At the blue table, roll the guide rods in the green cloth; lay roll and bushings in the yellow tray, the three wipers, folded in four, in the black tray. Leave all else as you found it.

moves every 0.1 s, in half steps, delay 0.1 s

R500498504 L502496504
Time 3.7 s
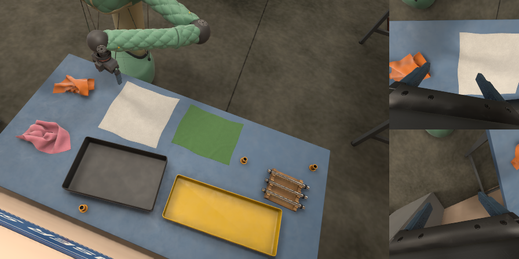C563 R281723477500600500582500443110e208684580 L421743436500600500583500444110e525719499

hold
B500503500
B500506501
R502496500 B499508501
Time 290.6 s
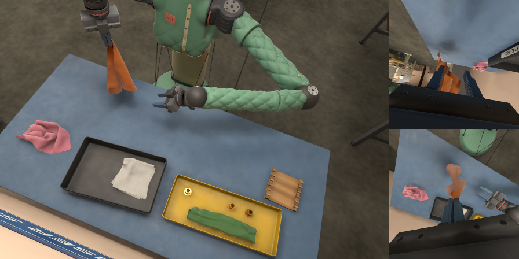C563 R438669414500600500594500533002e344650490 L477734401423558527467500406046e643716407

R498498504500494500500 L480486484500520500500
R498496504500492500500 L472480476500530500500
R498498502498490498500 L468478472500532500500
R500498502498488498500 L466476472500534500500
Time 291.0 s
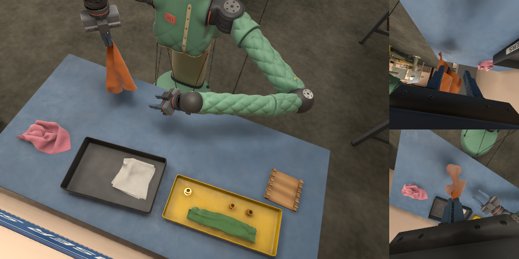C563 R438669414499600501593500537002e344651490 L474732398427557538454500411046e636718402

R500496504500490500500 L466476476500534500500e417510457
R500496506500490500500 L466476480500534500500e417504459
R500496506500490500500 L464480484498532500500e410504461
R498498504500490500500 L458482487498532500500e406506463
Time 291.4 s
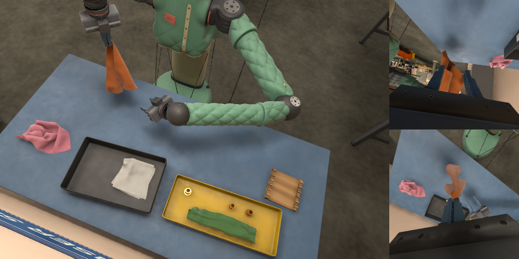C563 R438669414500600500590500544002e344652489 L467727391439557555433500426046e620719393

R500496502500490500500 L452480493500532500500e400506465
R500498502500490500500 L450484499500532500500e396500467
R500498504500488500500 L448486505500534500500
R500498504498488500500 L446484509500534500500
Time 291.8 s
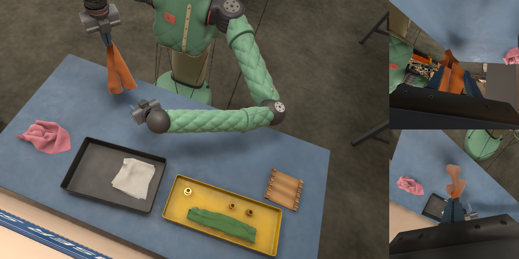C563 R438669414500600500586500551002e344652489 L458724389454557568417500444046e601719386

R500496504498490500500 L444486509498532500500
R500496504500490500500 L444486509498532500500
R500498504500490498500 L446486509500534500500e384488487
R502498502500490498500 L448486507500532500500
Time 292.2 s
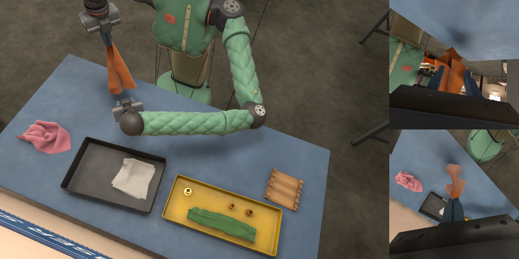C563 R437669414500600500582500557002e344653488 L446722390472557577406500467046e579718381

R502496502500492500500 L456488507500526500500
R502496502500492500500e502504494 L466490506500520500500
Re502504494 L480490504498514500500
L488492504498510500500
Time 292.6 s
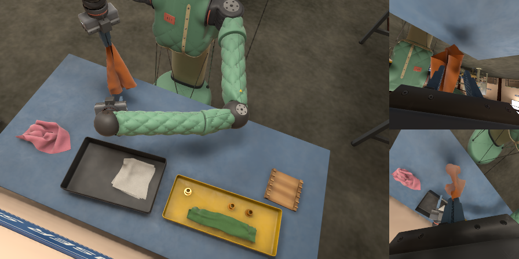C563 R437669414501600500578499563002e344654488 L436720391488557581401500486046e561716380

R506498502500498502500
hold
hold
hold
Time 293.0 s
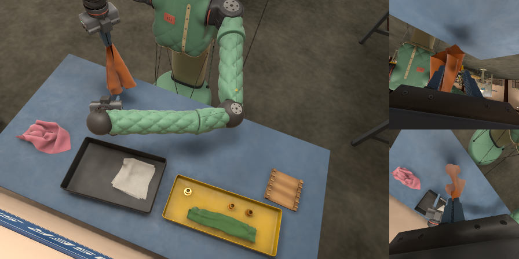C563 R437669414500600500577500564002e344654488 L434719391492558581400500491046e557715380

hold
hold
hold
hold
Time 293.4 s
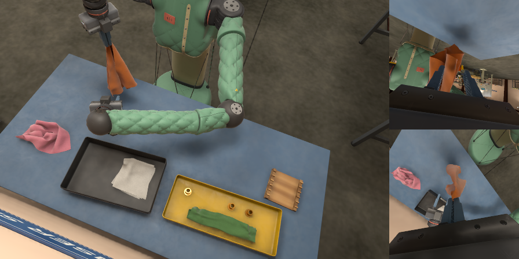C563 R437669414500600500577500564002e344654488 L434719391492558581400500490046e557715380

hold
R504496502
R508496500
hold
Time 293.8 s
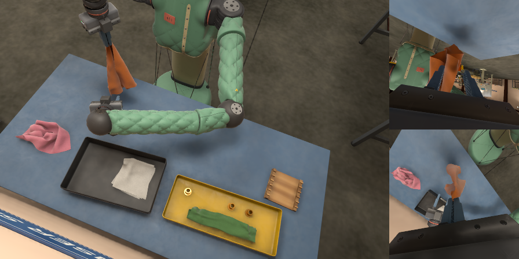C563 R437669414500600500577500564002e344654488 L434719391492558581400500490046e557715380

hold
hold
hold
hold
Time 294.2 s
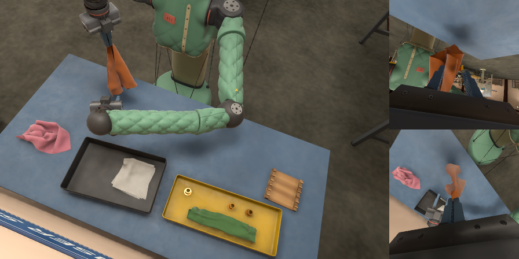C563 R438669414500600500577500564002e344653488 L434719391492558581400500490046e557715380

hold
hold
hold
hold
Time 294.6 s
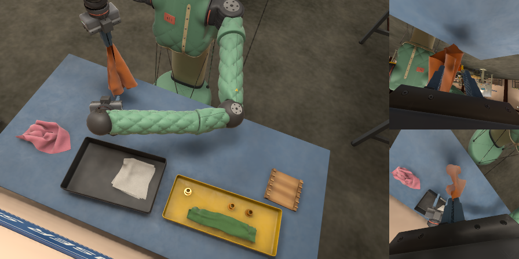C563 R438669414500600500577500564002e344653488 L434719391492558581400500490046e557715380

hold
hold
hold
hold
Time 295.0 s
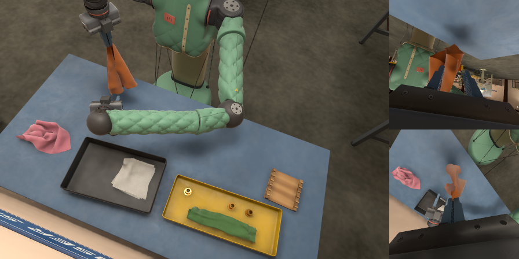C563 R438669414500600500577500564002e344653488 L434719391492558581400500490046e557715380

hold
L500500508
L498506514
L496514524
L494518534
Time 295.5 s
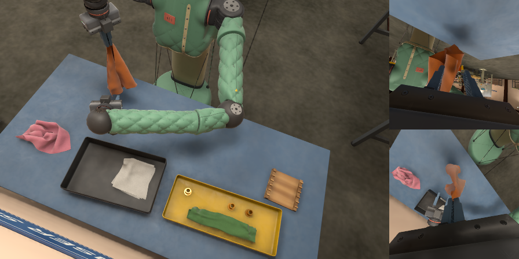C563 R438669414500600500577500564002e344653488 L433720393492558581400500490046e557715380

L491522540
L493522540e490518502
L498522536e494518502
L500520532e494518502
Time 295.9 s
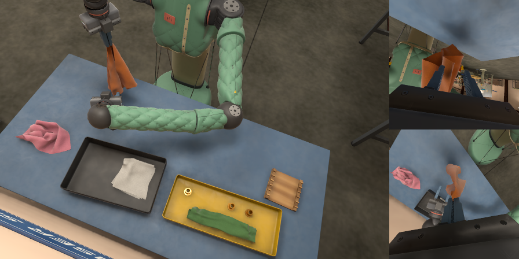C563 R438669414500600500577500564002e344653488 L431726401492558581400500491046e557719380

L500516528e492516502
L502510522
L502506516
L502504510
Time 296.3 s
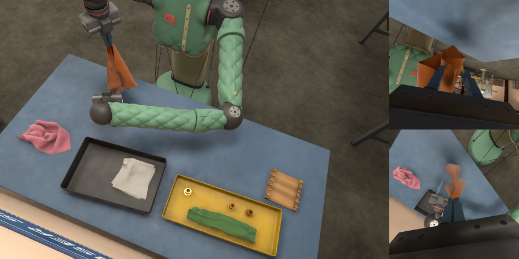C563 R438669414500600500577500564002e344653488 L431729406492558581400500490046e557721380

hold
hold
hold
L502496502500500500460
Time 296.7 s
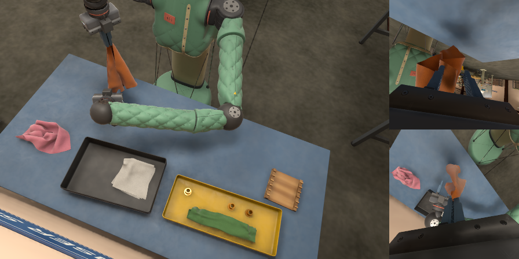C563 R438669414500600500577500564002e344653488 L430730407492558581400500490046e557722380

L502496502500500500460
L502498502500500500460
hold
hold
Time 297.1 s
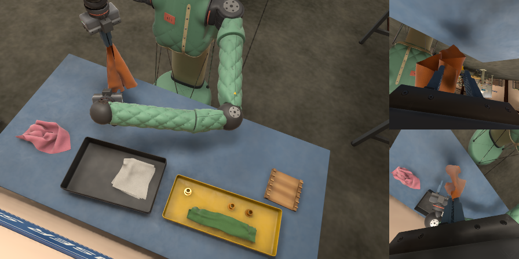C563 R438669414500600500577500564002e344653488 L430730407492558581400500490046e557722380

L504496502500500500460
L504496502500500500490
L502496500500500502495
hold
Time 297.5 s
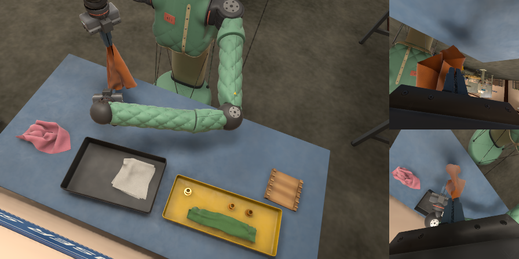C563 R438669414500600500577500564002e344653488 L430730407492557581400500490012e557722380

hold
hold
hold
L504498502
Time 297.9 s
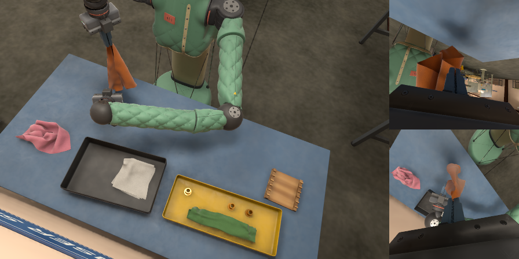C563 R438669414500600500577500564002e344653488 L430730406492557581400499490002e557722380

hold
hold
hold
hold
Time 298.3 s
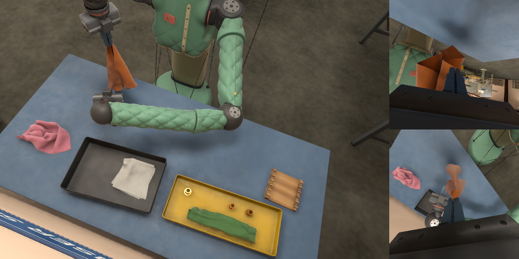C563 R438669414500600500577500564002e344653488 L430730407492557581400500490002e558722380

hold
hold
hold
hold
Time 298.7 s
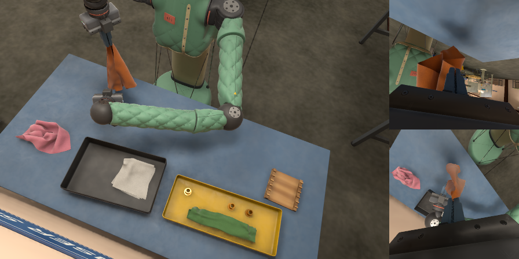C563 R438669414500600500577500564002e344653488 L430730406492557581400500490002e558722380

R510496506 L504492498498502500500
R518494510 L508488492494504500500
R530490516500498500500 L514478480486504502500
R540488523 L518470470480506504500
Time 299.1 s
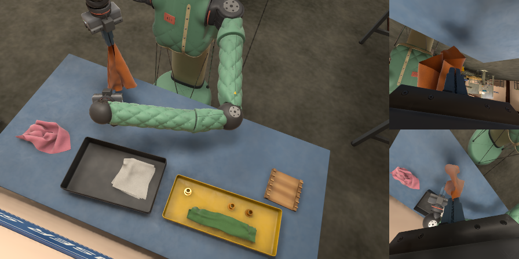C563 R440668415500600500577500564002e345653487 L431729405493560580400499492002e557721380

R546490525500498500500 L520466468478508504500
R548492525500496500500e516492482 L520468468478508502500e498456498
R548496523500496500500 L520466468476508502500
R548500523500496500500 L522466468476508504500
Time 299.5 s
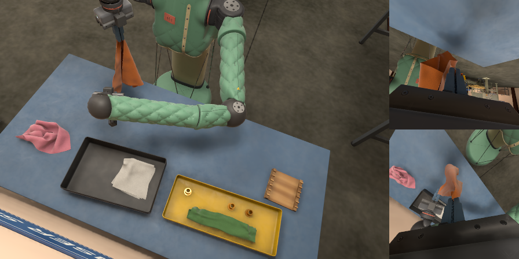C563 R449667420500600500576500565002e348650485 L435722398496572570400497498002e559712380

R546504523 L522466470476508504500
R546508521500496500500 L522464468476508504500
R546514519 L522466472476510504500e502460500
R546518517500496498500 L524466472476510504500e510444502
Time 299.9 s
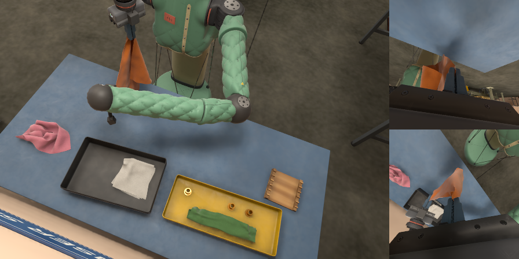C563 R458669425500600500574500567002e351648482 L440716391498583556400494505002e561703379

R542522515e516510478 L526466474476508502500e518430506
R540528513500498500500 L526466472474508504500e518442506
R540524511500498500500 L526460472472510504500
R538530510500496500500 L528468474474510504500
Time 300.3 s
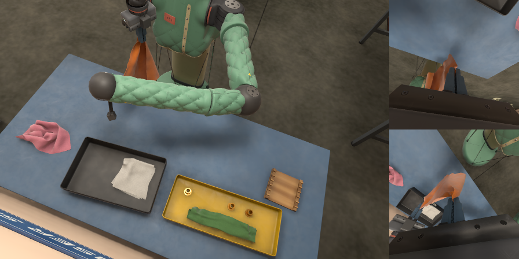C563 R467674427500600500573500569002e355647478 L445709385499592540401494512002e566689381

R534534508500496500500 L530468474472510504500e524454508
R532534504 L532468476472510504500e532438512
R532536504500498500500 L534466478470510504500e534448512
R530536504500496500500 L536470478468510504500e534468510
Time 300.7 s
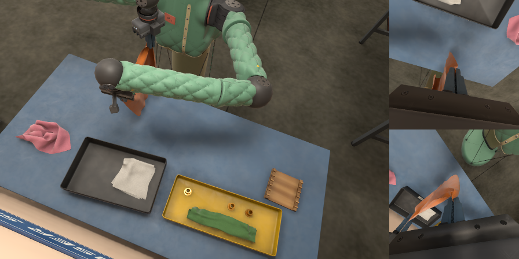C563 R474682428500600500571500570002e359649473 L451702379499598521402495521002e573678383

R528536502 L534474480470510504500e530480508
R526534500 L532476484472510504500
R520528500500498500500 L528480488476510504500
R516524500 L524482492480508502500
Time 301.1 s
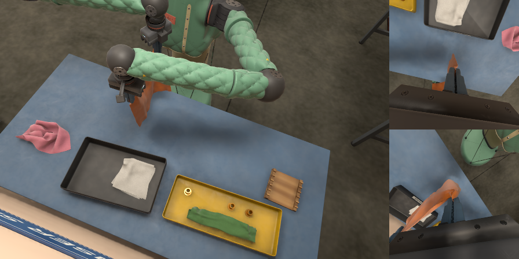C563 R480690428500600500570500571002e362651468 L459698375497600499404498529002e581671385

R514518502 L518486494484506502500
R510514504 L512488498488504502500
R506508502e500510494 L508490498492502502500
R502504502 L506494500494502500500
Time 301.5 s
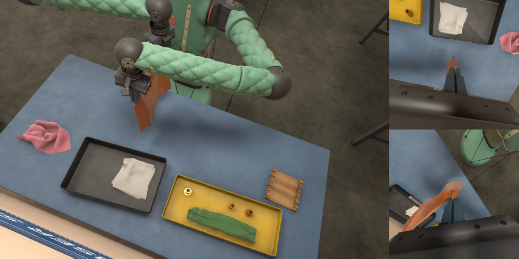C563 R483694428500600500570500572002e364653465 L463695373496599489406500533002e587670387

R500500502500498500500
hold
hold
L498496504
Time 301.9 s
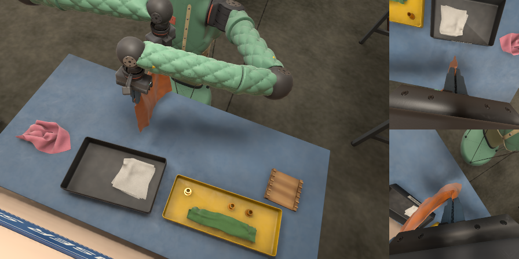C563 R483695428500600500569500572002e364653465 L463695373496599487406500533002e588669387

hold
hold
hold
hold
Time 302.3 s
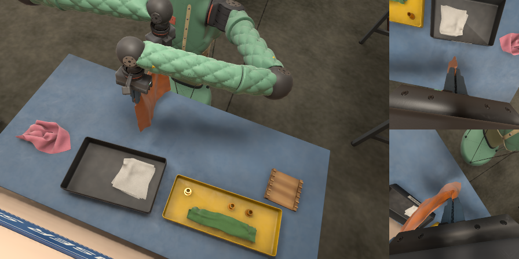C563 R483695428500600500569500572002e364653465 L463695373496599487406500533002e588669387

hold
R496498504 L496496504
hold
R496496504 L496496504
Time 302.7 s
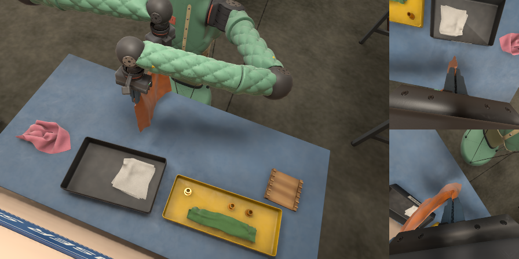C563 R482695428500600500569500572002e364653465 L463695373496599487406500533002e588669387

R498496504
hold
hold
hold
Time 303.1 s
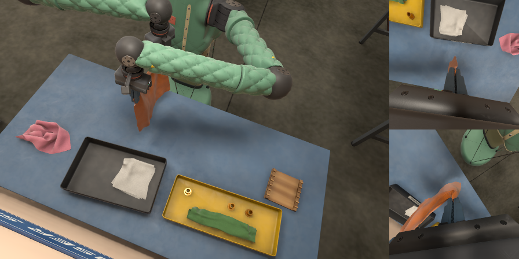C563 R482695428500600500569500572002e364653465 L463695373496599487406500533002e587669387

hold
hold
hold
hold
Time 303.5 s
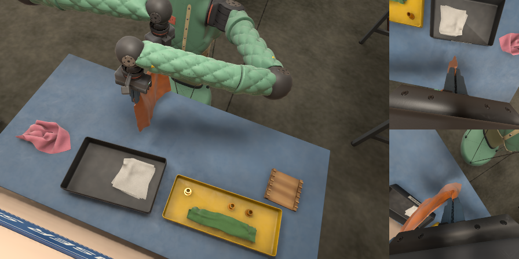C563 R482695428500600500569500572002e364653465 L463695373496599487406500533002e587669387

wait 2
L498498504
R498504504 L498504504
R496512506 L496510504
R494524506 L494524502e494514494
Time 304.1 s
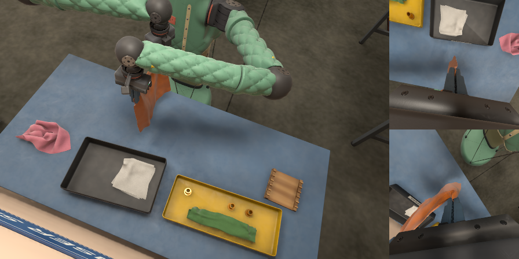C563 R482695428500600500569500572002e364654465 L463695373496599487406500533002e587669387

R494534508 L492534502
R492538510 L490538504500500502500
R488538510 L486540506
R486538510e480528506 L484538508
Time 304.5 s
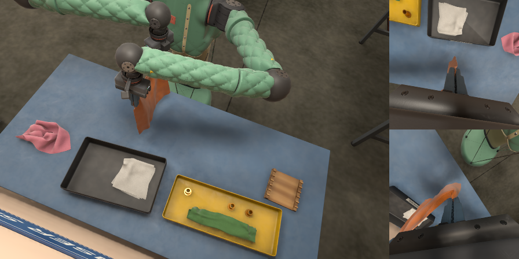C563 R481702429500600500569500572002e362657465 L461702373495599487406500533002e587672386

R482536512 L480534508
R478534514 L478534510
R476530514 L474532512e472516492
R474530514 L472530512
